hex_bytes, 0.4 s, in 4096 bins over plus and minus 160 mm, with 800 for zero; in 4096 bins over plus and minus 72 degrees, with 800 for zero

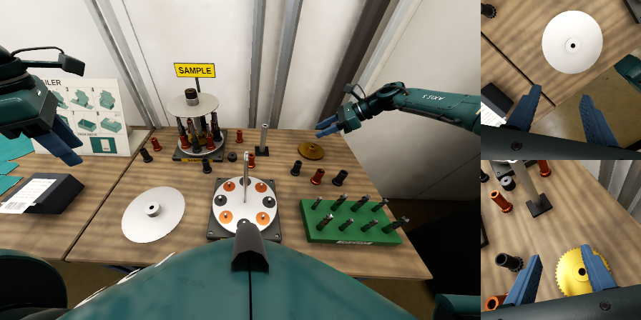R 298 356 497, -65 72 24, 35 1 94, 50. L -329 213 232, 1 100 1, 56 0 -83, 50. Base. Camera 487, 0 72 69, 100 0 0

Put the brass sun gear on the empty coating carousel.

5E68F6A0E6F389E9048AD6BB7839DF8037F85A88BC800800800
